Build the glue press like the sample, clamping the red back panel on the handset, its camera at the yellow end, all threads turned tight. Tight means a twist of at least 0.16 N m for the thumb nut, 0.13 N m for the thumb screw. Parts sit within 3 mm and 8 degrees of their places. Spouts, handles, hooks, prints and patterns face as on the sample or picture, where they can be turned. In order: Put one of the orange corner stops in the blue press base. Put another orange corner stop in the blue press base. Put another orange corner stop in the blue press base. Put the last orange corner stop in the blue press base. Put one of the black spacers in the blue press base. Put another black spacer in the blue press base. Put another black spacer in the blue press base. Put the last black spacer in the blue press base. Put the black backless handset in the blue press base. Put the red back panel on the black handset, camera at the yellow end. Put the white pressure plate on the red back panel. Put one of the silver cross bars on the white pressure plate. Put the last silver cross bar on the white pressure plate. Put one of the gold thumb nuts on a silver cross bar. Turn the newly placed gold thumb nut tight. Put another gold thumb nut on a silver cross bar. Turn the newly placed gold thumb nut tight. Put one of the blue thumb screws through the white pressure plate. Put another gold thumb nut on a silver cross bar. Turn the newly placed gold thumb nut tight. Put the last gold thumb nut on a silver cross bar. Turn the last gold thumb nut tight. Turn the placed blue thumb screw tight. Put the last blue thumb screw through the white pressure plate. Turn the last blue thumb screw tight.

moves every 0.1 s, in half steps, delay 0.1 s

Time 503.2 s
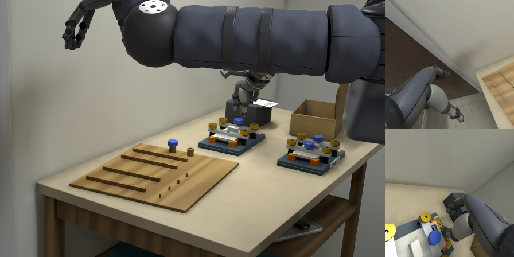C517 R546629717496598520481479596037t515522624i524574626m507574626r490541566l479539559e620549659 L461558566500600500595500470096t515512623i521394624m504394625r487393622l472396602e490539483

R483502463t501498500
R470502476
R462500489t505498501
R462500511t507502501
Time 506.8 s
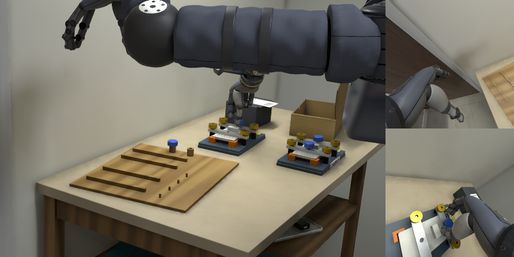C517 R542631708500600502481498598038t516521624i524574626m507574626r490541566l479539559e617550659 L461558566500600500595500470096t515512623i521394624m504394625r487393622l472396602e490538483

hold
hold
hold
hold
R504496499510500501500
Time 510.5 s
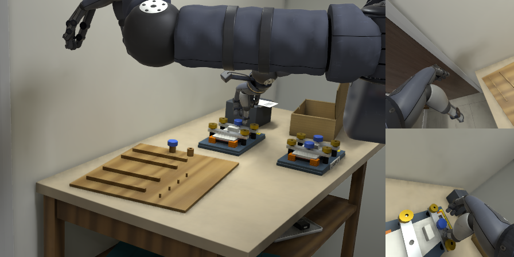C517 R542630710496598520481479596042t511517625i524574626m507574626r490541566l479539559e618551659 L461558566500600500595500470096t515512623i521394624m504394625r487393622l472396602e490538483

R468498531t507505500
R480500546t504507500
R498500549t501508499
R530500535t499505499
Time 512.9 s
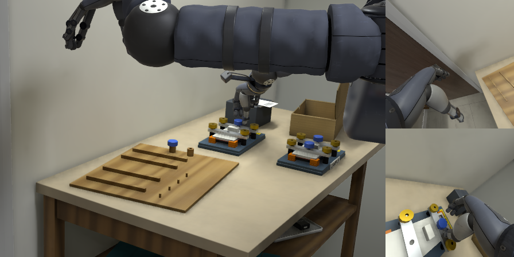C517 R543630710496598520481479596041t511518625i524574626m507574626r490541566l479539559e618551659 L461558567500600500595500470096t515512623i521394624m504394625r487393622l472396602e490539483

R483502489482500498500t506503500
R502506492478500495500t501502500
R512504497478500495500t500501500
R513502498483500497500
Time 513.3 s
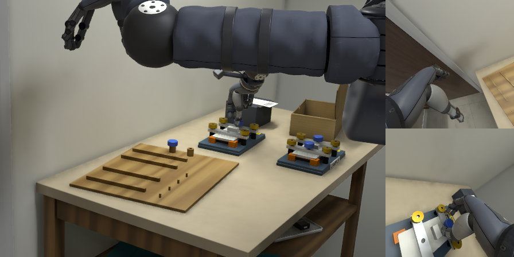C517 R541631708499600507481493598037t516521625i524574626m507574626r490541566l479539559e617550659 L460559566500600500595500470096t515512623i521394624m504394625r487393622l472396602e491539483

R509502499489500498500t499499500
hold
hold
hold
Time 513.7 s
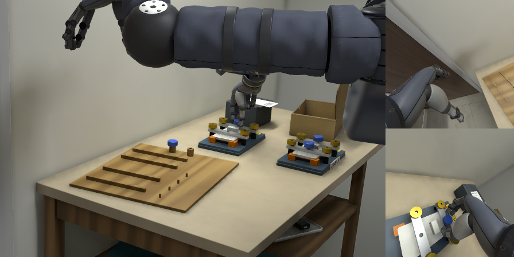C517 R542632707500600500481500598038t515521625i524574626m507574626r490541566l479539559e617550659 L460558566500600500595500470096t515512623i521394624m504394625r487393622l472396602e490539483

hold
hold
R509496506511500502500
R519494511522500505500
R522492512527500504500
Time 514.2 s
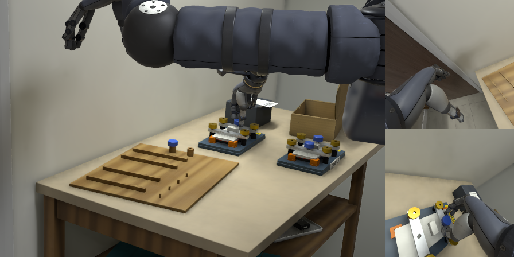C517 R544631709498600508481492598038t515521625i524574626m507574626r490541566l479539559e619549659 L460559566500600500595500470096t515512623i521394624m504394625r487393622l472396602e491539483

R519492511525500505500
R504494509515500505500
R489498509506500501500
R484500501
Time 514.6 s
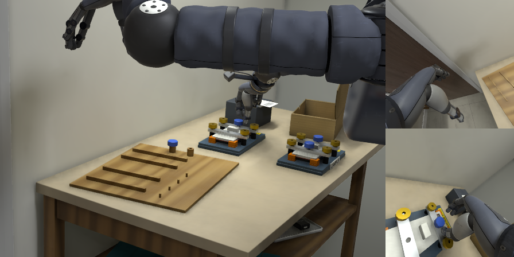C517 R545630711496598520481480596039t514520625i524574626m507574626r490541566l479539559e620548659 L461558566500600500595500470096t515512623i521394624m504394625r487393622l472396602e490539483

R486500493
R476500489t503502500
R465500494t505502500
R464500511t506504500
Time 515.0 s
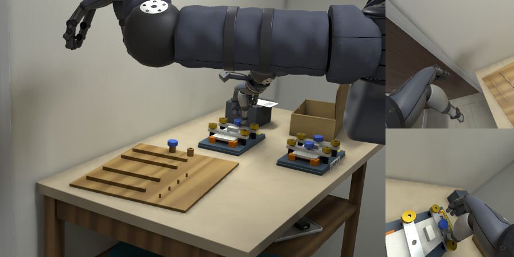C517 R542630710497598520481480596043t510515624i524574626m507574626r490541566l479539559e618551659 L461558566500600500595500470096t515512623i521394624m504394625r487393622l472396602e490539483

R466500529t508507500
R480500546t506510499
R500500550t502511499
R533500536t499504499
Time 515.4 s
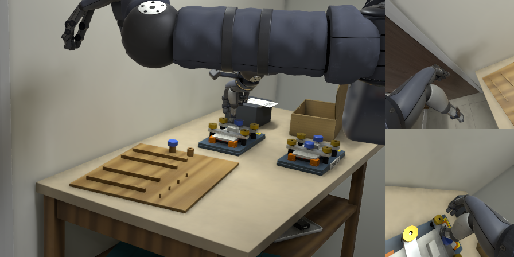C517 R537630718496598520481480596036t519522624i524574626m507574626r490541566l479539559e613555658 L460559566500600500595500470096t515512623i521394624m504394625r487393622l472396602e490539483

R558498515t497499500
R546498479t497497501
R519498452
R497500452t499498500
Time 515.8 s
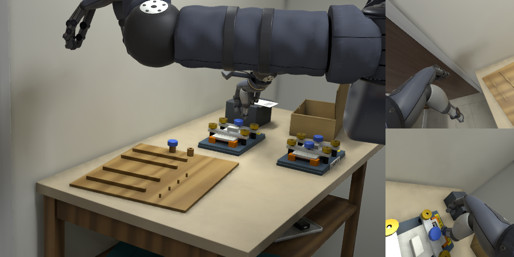C517 R546630716496598520481479596035t515523624i524574626m507574626r490541566l479539559e620549659 L461558566500600500595500470096t515512623i521394624m504394625r487393622l472396602e490539483

R482502462
R469502475t502497500
R460500486t505497501
R461498509t507500501
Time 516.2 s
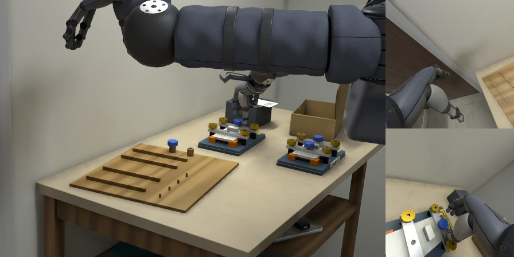C517 R542630710496598520481480596043t511516624i524574626m507574626r490541566l479539559e618551659 L461558566500600500595500470096t515512623i521394624m504394625r487393622l472396602e490539483

R468498531t507503500
R481500548t505507499
R498500552t501508499
R531500537t499506499
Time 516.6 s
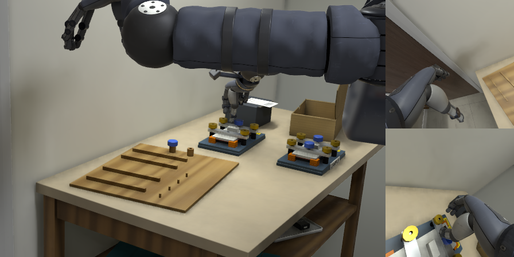C517 R537630718496598520481480596039t518520624i524574626m507574626r490541566l479539559e613555658 L460559566500600500595500470096t515512623i521394624m504394625r487393622l472396602e490539483

R558498515t497501500
R546498479
R519498452
R496500450t499499500
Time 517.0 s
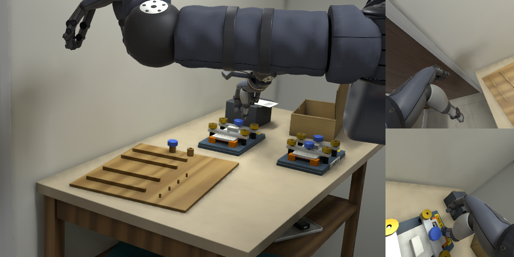C517 R546630716496598520481479596036t515523624i524574626m507574626r490541566l479539559e620549659 L461558566500600500595500470096t515512623i521394624m504394625r487393622l472396602e490539483

R482502462
R470500476t502497501
R462500489t505498501
R461498509t507500501e469518501
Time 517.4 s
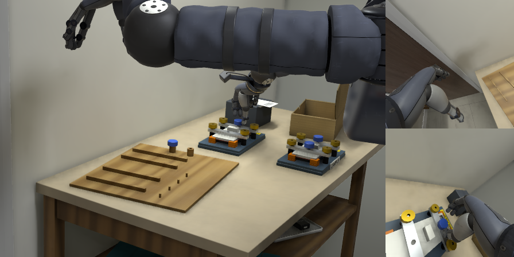C517 R542630710496598520481480596043t511516625i524574626m507574626r490541566l479539559e618552659 L461558566500600500595500470096t515512623i521394624m504394625r487393622l472396602e490539483

R468500531t507504500
R481500548t505507500
R498500552t501509499
R530498538t499506499
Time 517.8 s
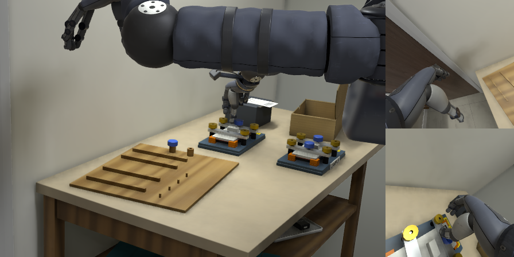C517 R537630718496598520481480596039t519520625i524574626m507574626r490541566l479539559e613554659 L460559566500600500595500470096t515512623i521394624m504394625r487393622l472396602e491539483

R556498516t497501500
R547498481t497499500
R519498452t498498500
R496500450
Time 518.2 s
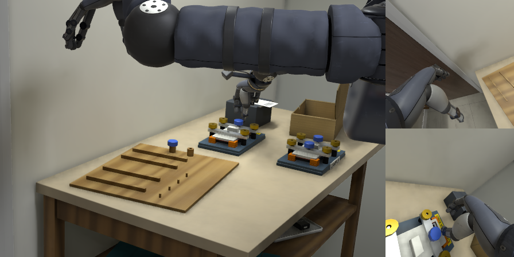C517 R546630716496598520481479596036t514522624i524574626m507574626r490541566l479539559e620549659 L461558566500600500595500470096t515512623i521394624m504394625r487393622l472396602e490539483

R482502462
R470500476
R462498489t504499501
R461498509t507501501
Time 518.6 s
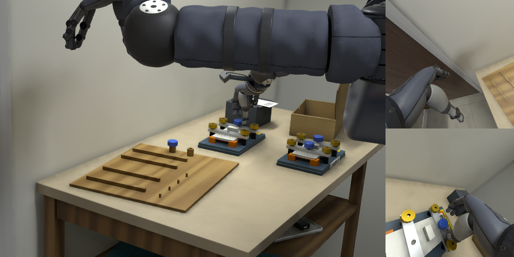C517 R542630710496598520481480596043t511516625i524574626m507574626r490541566l479539559e618551659 L461558566500600500595500470096t515512623i521394624m504394625r487393622l472396602e490539483

R468500531t507504500
R481500548t505507499
R498500552t501509499
R530500538t499506499
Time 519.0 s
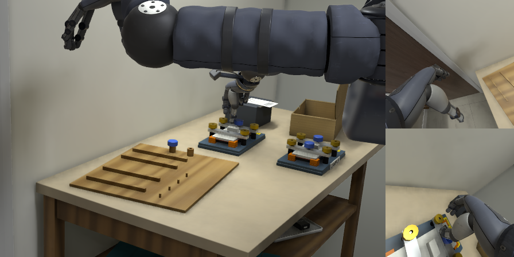C517 R537631718496598520481480596039t518520624i524574626m507574626r490541566l479539559e613555658 L460559566500600500595500470096t515512623i521394624m504394625r487393622l472396602e491539483

R556498516t497501500
R547496481t497499500
R519498452t498498500
R496500450
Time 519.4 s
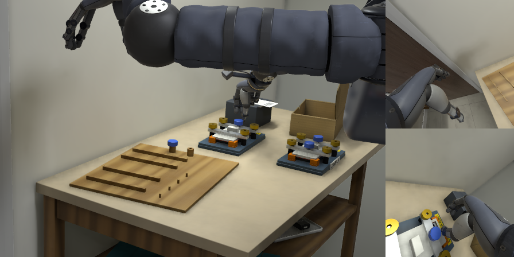C517 R546630715496598520481479596037t514522624i524574626m507574626r490541566l479539559e620549659 L461558566500600500595500470096t515512623i521394624m504394625r487393622l472396602e490539483

R483502463
R469500478t503497501
R462498489
R467498500t507501501
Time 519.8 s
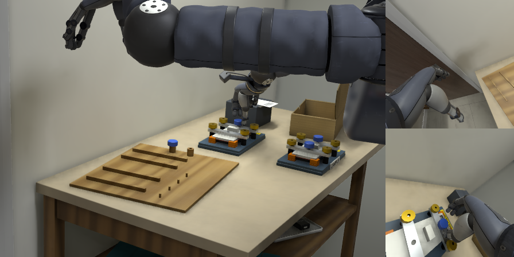C517 R542630710496598520481480596043t511515625i524574626m507574626r490541566l479539559e618551659 L461558566500600500595500470096t515512623i521394624m504394625r487393622l472396602e490539483

R478500510t506505500
R484502508492502498500t504506500
R487504499481500496500t501506499
R506504491478500495500t499503499
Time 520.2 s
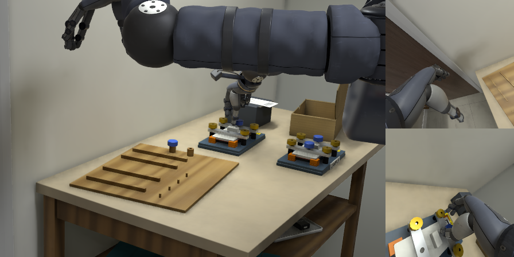C517 R537631710498599513481487597038t518521625i524574626m507574626r490541566l479539559e615554659 L460559566500600500595500470096t515512623i521394624m504394625r487393622l472396602e491539483

R525504486479500497500t498500500
R527504487483500497500t498499500
R519502492489500498500
R509500496
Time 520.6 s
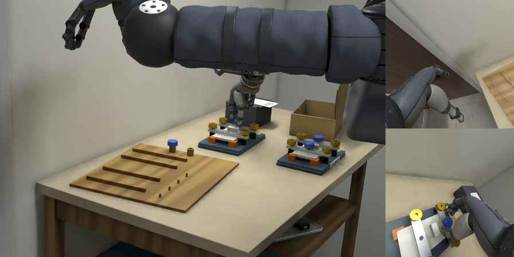C517 R542632708500600501481499598038t516521624i524574626m507574626r490541566l479539559e617551659 L461558566500600500595500470096t515512623i521394624m504394625r487393622l472396602e490539483

R502500499497500499500
hold
hold
hold
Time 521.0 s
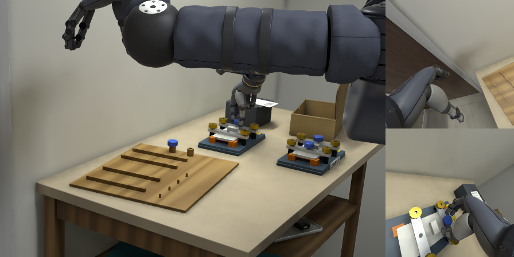C517 R542632707500600500481500598038t516521624i524574626m507574626r490541566l479539559e618551659 L461558566500600500595500470096t515512623i521394624m504394625r487393622l472396602e490539483

R502498499
R501498497
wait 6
R501500502
hold
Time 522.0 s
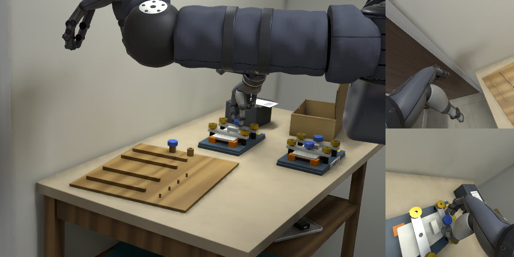C517 R543632707500600500481500598038t516521624i524574626m507574626r490541566l479539559e618550659 L461558566500600500595500470096t515512623i521394624m504394625r487393622l472396602e490539483

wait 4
R500498500
R500498500501500502500
hold
hold
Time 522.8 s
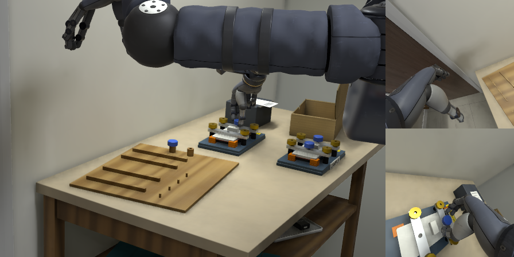C517 R543632707500600500481500598038t516521624i524574626m507574626r490541566l479539559e618550659 L461558566500600500595500470096t515512623i521394624m504394625r487393622l472396602e490539483

hold
hold
hold
R499500498
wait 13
R501500502t500503499i500498499m499498499
R501502502t500510498i499494499m499495498r500500498l500501499
R500502500499500498500t500504500i500497500m500497500r500499500l500501500
Rt500510498i499495499m500495499r500500498l500501499
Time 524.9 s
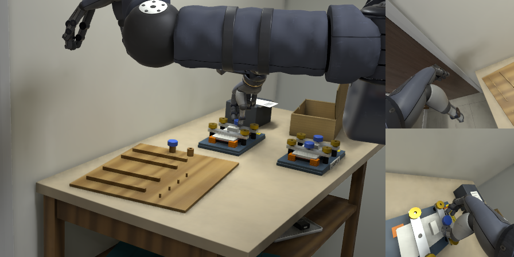C517 R543632707500600500481500598029t516526623i524570625m506570624r490541565l479539559e618551659 L461558566500600500595500470096t515512623i521394624m504394625r487393622l472396602e490539483

Rt499495501i500502500m500501501r500500501l500500501
R501500502t499494501
Rt499495501i501499501m500498501
Rt500499500m500496500r500500501
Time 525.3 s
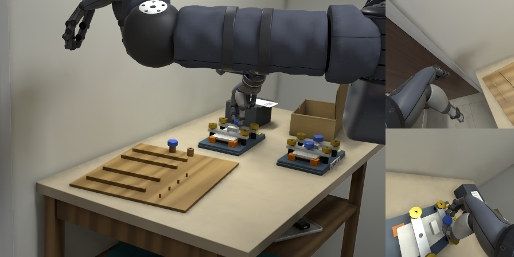C517 R543632708500600500481500598033t515523624i523571625m506570625r490540565l478539559e618551659 L461558566500600500595500470096t515512623i521394624m504394625r487393622l472396602e490539483

Ri500496500m500495500
Ri500495500m500495500
Ri500495500m500495500
Ri500495500m500495500
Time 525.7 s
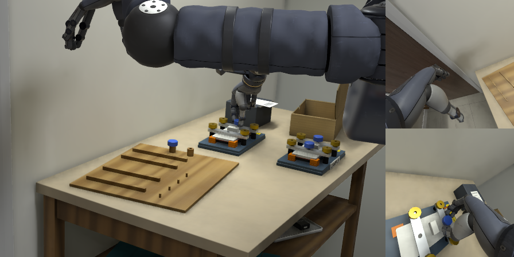C517 R543632708500600500481500598027t515523624i524565625m506564625r490540566l478539559e618551659 L461558566500600500595500470096t515512623i521394624m504394625r487393622l472396602e490539483

Ri500495500m500500499
Rt500503500i499498500m500498499
Rt501512498i499495498m500494497r500500498l501500498
Rt502521495i498491496m500490496r500500497
Rt502525492i498487495m499487494l501500497
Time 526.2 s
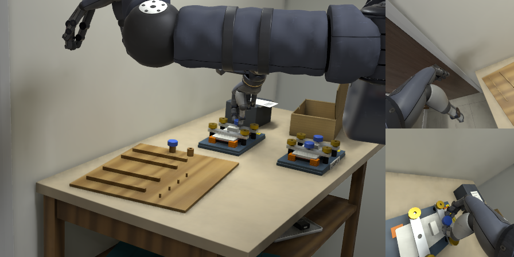C517 R543632708500600500481500598021t515526624i524562625m506563625r490540565l479539559e618551659 L461559567500600500595500470096t515512623i521394624m504394625r487393622l472396602e490539483

Rr500500497
Rt502524492i498486496m499486495r500500497l501500498
Rr500500497l501500498
Ri498486495m500486494r500500497l500500498
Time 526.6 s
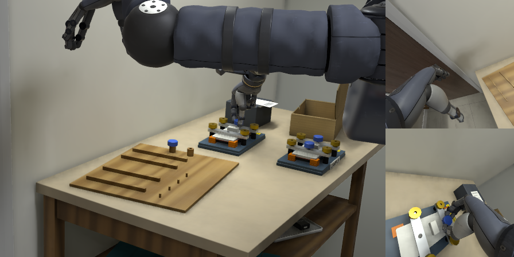C517 R543632708500600500481500598019t515527624i524562626m505562625r490540561l479539555e617551659 L461558566500600500595500470096t515512623i521394624m504394625r487393622l472396602e490539483

R501500497500502500500l500500498
R501500497500516500500r500501497l500500498
R499498498500530500500
R501498497500538500500l500501498
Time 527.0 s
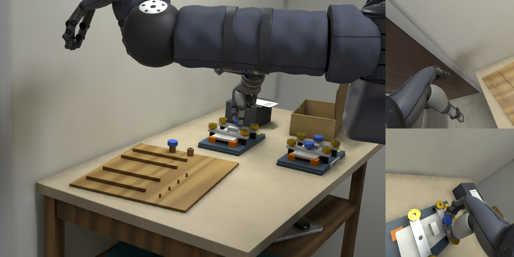C517 R542632708500600500492500600019t514527624i525561625m506562625r490541558l479540553e616553659 L461559567500600500595500470096t515512623i521394624m504394625r487393622l472396602e490539483

R501498497500540500500e473516499
R501498497500540500500t505524492i497488496r500501499
R501498497500536500500
R501498497500522500500t507524492m500484493l500501499
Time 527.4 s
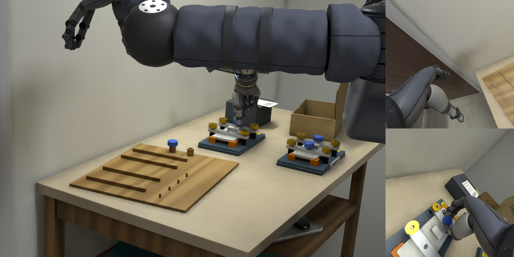C517 R542632708500600500520500598019t512528624i525560625m506563625r490541557l479540551e610556658 L460559567500600500595500470096t515512623i521394624m504394625r487393622l472396602e491538483

Rr499501499
R501498497500502500500
hold
R499498498500504500500t508526490i497487495m498483492r500501500
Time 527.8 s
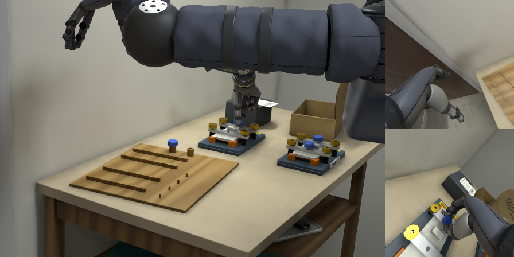C517 R543632708500600500524500597019t512528624i525560625m507563625r490542556l478541551e609557658 L461559567500600500595500470096t515512623i521394624m504394625r487393622l472396602e490538483

R499498498500516500500t509528490i497486495
R499498498500532500500m498482492
R499498498500538500500i496486494
R501498497500536500500
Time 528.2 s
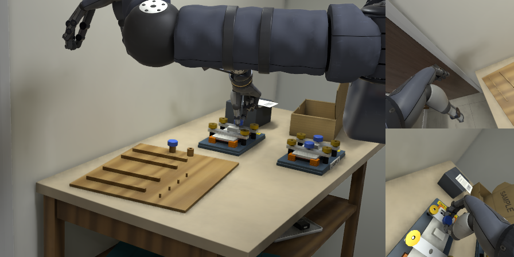C517 R542632708500600500542500591018t510528623i525560625m506562625r490543556l478541551e605560657 L461559567500600500595500470096t515512623i521394624m504394625r487393622l472396602e490538483

R501498497500524500500t512528489m499482491
hold
R502498496t516528489i497488495
hold
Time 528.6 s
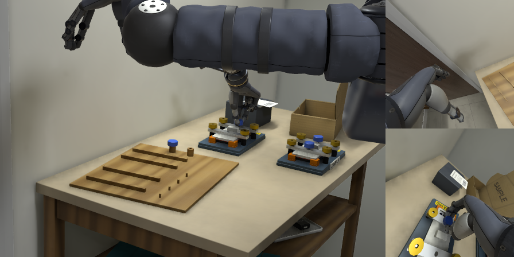C517 R542632708500600500550500586017t508529623i524559625m506563626r490543556l478541551e602561657 L460559567500600500595500470096t515512623i521394624m504394625r487393622l472396602e490538483

R501498497500500500500
Rt517528489i497487495
hold
Rt518528489m499481490
R500498500500500500500
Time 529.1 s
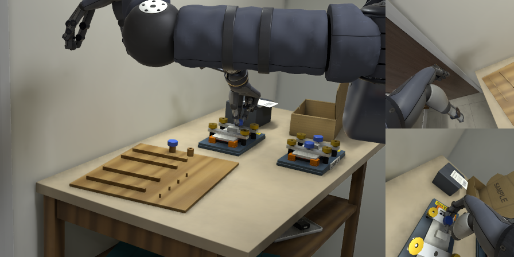C517 R542632708500600500550500587017t510529623i524559625m506563625r490543556l478541551e602561657 L461558567500600500595500470096t515512623i521394624m504394625r487393622l472396602e490538483

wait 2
Rt517529489
Rt514527490m499482491
Rt509514496i498494498m500491496
Rt499500500i500501500m501500500
Rt500498500i500502500m501502500
